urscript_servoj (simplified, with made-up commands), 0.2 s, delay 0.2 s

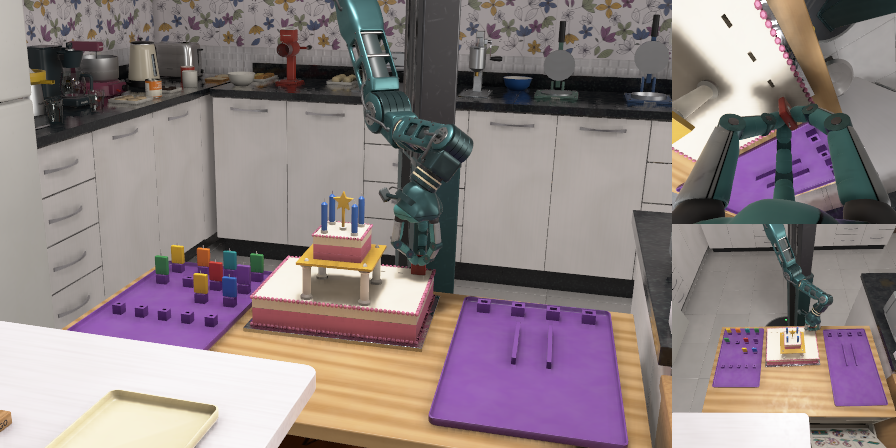R joints -109 28 64 -36 -100 -83, -8 429 104, -6 -3 -100, -99 -12 6, 4, tips 0 -7 147, 15 8 152, -6 4 148. Torso joints 834. Base. Camera 347 1959 653, -11 -95 -29, -99 12 1
servoj([-1.8960, 0.4854, 1.1254, -0.6265, -1.7437, -1.4487])
rq_move(248)
set_thumb([0.000, -0.007, 0.147])
set_index([0.015, 0.008, 0.152])
set_middle([-0.006, 0.004, 0.148])
set_torso([0.834])
set_base([0.000, 0.000, 0.0000])

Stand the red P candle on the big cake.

servoj([-1.8965, 0.4854, 1.1150, -0.6262, -1.7368, -1.4426])
rq_move(206)
set_thumb([0.000, -0.025, 0.152])
set_index([0.021, 0.012, 0.152])
set_middle([-0.021, 0.012, 0.152])
set_base([0.000, 0.000, 0.0002])
